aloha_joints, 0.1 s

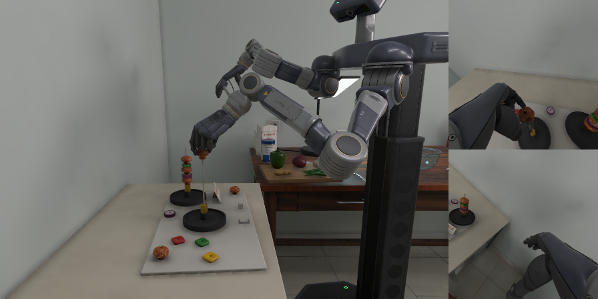R joints -18 108 68 100 -75 -103 -79, 451 -378 383, 0 0 -100, 100 0 0, 96, tips 15 -12 123, 21 106 124, 4 106 125, -13 107 122, -28 104 102. L joints 35 61 -57 94 31 -86 73, 610 162 245, 21 -37 -91, -87 -50 0, 19, tips 15 -22 124, 15 -67 125, 6 -45 63, -10 -42 56, -22 -42 51. Torso joints 602. Base. Camera 633 1039 441, -10 -97 -22, -99 11 -2
[0.617, 1.058, -0.994, 1.646, 0.536, -1.497, 1.273, 0.20, 0.015, -0.022, 0.124, 0.015, -0.067, 0.125, 0.006, -0.045, 0.063, -0.010, -0.042, 0.056, -0.022, -0.042, 0.051, -0.311, 1.890, 1.185, 1.741, -1.303, -1.801, -1.373, 1.00, 0.015, -0.012, 0.123, 0.021, 0.106, 0.124, 0.004, 0.106, 0.125, -0.013, 0.107, 0.122, -0.028, 0.104, 0.102, 0.602, 0.000, 0.000, 0.000]

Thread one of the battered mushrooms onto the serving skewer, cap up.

[0.629, 1.011, -1.017, 1.644, 0.501, -1.460, 1.268, 0.04, 0.016, -0.034, 0.122, 0.016, -0.057, 0.123, 0.006, -0.045, 0.063, -0.010, -0.042, 0.056, -0.021, -0.041, 0.051, -0.311, 1.890, 1.185, 1.741, -1.303, -1.801, -1.373, 1.00, 0.015, -0.012, 0.123, 0.021, 0.106, 0.124, 0.004, 0.106, 0.125, -0.013, 0.107, 0.122, -0.028, 0.104, 0.102, 0.602, 0.000, 0.000, 0.000]
